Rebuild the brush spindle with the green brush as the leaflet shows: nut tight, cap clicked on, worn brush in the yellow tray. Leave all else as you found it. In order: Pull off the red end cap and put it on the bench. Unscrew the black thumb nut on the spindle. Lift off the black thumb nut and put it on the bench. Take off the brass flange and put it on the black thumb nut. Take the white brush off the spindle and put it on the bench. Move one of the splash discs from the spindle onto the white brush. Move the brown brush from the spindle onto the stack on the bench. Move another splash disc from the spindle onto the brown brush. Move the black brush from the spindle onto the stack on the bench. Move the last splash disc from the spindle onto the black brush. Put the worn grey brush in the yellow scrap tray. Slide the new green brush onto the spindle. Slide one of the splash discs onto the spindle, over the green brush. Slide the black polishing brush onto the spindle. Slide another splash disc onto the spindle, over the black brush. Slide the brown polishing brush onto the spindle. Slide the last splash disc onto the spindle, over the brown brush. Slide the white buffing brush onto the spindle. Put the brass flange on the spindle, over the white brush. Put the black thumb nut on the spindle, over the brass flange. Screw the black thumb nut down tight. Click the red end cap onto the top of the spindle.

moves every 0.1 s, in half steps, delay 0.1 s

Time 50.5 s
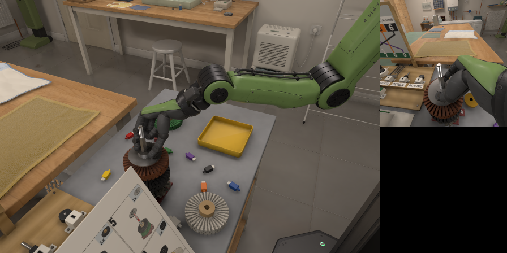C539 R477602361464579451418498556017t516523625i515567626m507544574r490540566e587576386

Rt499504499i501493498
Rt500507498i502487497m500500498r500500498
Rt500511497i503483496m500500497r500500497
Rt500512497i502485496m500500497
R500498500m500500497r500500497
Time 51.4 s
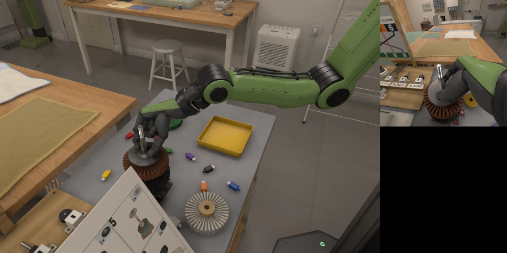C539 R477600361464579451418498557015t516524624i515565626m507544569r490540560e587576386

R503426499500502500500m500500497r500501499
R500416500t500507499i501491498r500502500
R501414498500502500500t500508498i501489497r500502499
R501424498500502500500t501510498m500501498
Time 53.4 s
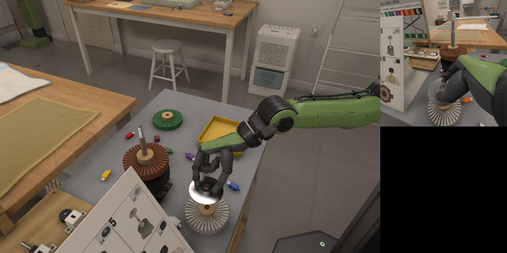C539 R514620344473579445409498542016t516524625i515566626m507544566r490542559e622580376

R503560499
R502542501i501492498
R501524503i501493498
R499510502
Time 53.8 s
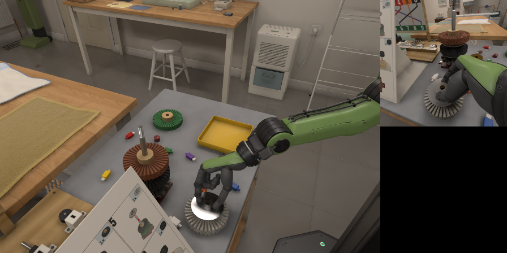C539 R514631344473579445409498542016t516524625i515566626m507544566r490542559e621581376

hold
Rt501507499m499500501
hold
hold
hold
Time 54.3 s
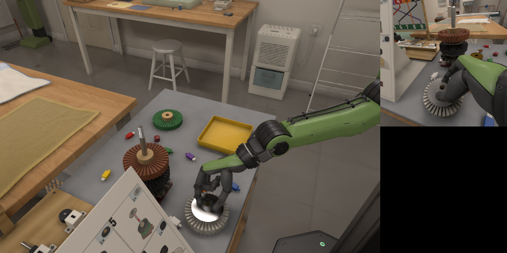C539 R514632344473579445409498542016t516524625i515565626m506544567r490542559e620581376

Rt500503499i500497499
R500498500t499500500i500499500
Rt500498500i500501500
R500496500t500497500i500503500
R500486500t501496500i500504500
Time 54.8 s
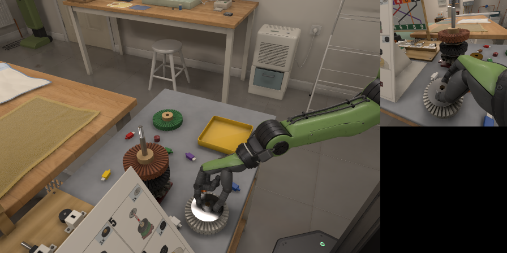C539 R514632344473579445409498542019t516521625i515567626m506544567r490542559e620581376

R500472500t500493500i500509500m500500502r500499502
R500450500t499491500i500512500r500499504
R499430502t499495500m500500502r500499505
R494412504m500500505r500499504
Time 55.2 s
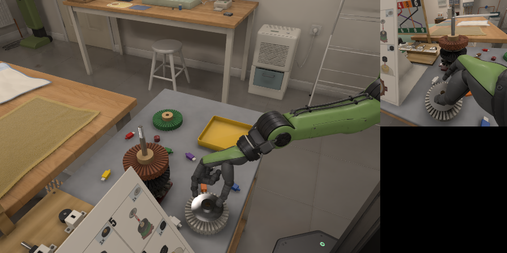C539 R514624344473579445409498542032t516514625i515578626m506544569r490541562e621580376

R488404511500502500500m500500505r500500503
R477404522500504500500
R466410535500508500500m500500502
R450432550500512500500
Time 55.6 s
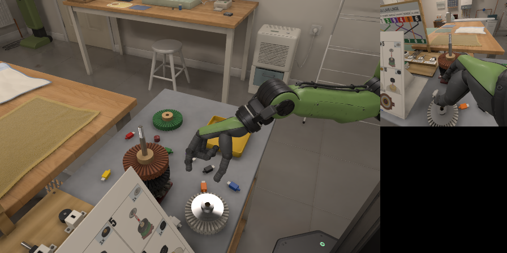C539 R511604348472579446410498544034t515513625i515580626m506544574r490541565e619581378

R437458563500516500500
R428480572500520500500
R420494576500522500500
R420502563500518500500
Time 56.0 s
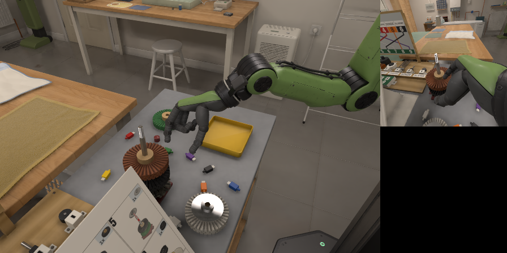C539 R497596361465579450417498555034t515513625i515581626m506543574r490541565e606580388

R426506540502512501500
R439510506502502501500
R450514478502496501500
R463522466500492500500
